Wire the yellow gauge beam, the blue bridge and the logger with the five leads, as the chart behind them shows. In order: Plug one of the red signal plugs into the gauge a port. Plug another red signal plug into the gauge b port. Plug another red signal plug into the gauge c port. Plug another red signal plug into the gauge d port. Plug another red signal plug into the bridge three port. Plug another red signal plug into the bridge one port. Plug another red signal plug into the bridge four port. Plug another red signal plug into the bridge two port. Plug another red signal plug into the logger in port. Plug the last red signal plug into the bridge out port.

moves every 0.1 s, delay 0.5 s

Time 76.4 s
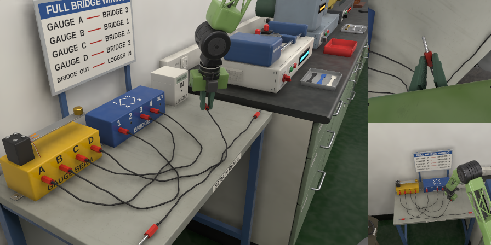C528 R513627491495599516595500532014e572465469

R457502474500479500500
R461505480499482500500
R468508488499486501500
R475510499500492501500
R484510504500496501500
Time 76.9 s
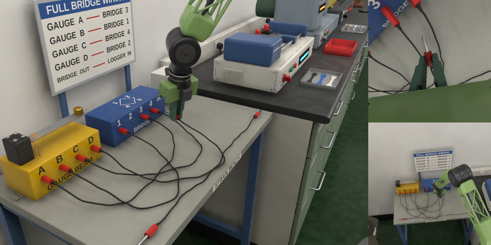C528 R488628475488598513572500569014e564474459

R492507504
R497503502
hold
hold
hold
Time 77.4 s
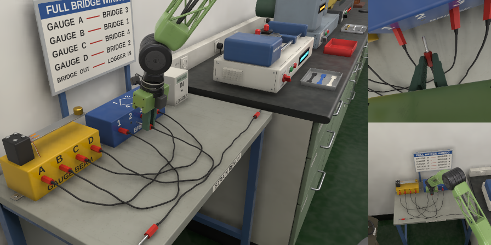C528 R470632468486599509552500586014e557485457

hold
hold
R501499505
R501499509
R500500508500500499500
